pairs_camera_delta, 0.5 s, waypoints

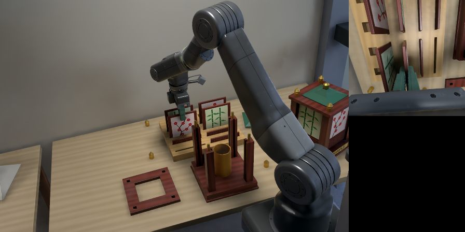R 30 2 1387, 11 82 56, 25 52 -81, 5. Camera 899, -10 -82 -56

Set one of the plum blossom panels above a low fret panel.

position x=-3 y=-35 z=-28 grip=-5
